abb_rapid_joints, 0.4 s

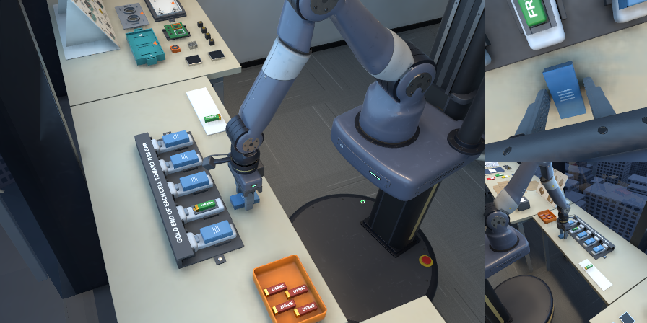R joints 12 52 101 0 28 0, 446 -83 16, -1 0 -100, -20 -98 0, 47. Torso joints 530. Base. Camera 863 532 933, -38 -57 -73, -83 55 0
MoveAbsJ [12.1,52.0,100.8,-0.1,27.5,-0.3], vmax, fine, tool0;
g_MoveTo 47.0;
Set_torso [529.5];
Set_base [0.0,0.0,0.0];

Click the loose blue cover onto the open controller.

MoveAbsJ [12.2,52.0,100.8,-0.2,27.5,-0.3], vmax, fine, tool0;
g_MoveTo 24.0;
Set_base [0.1,0.1,0.0];
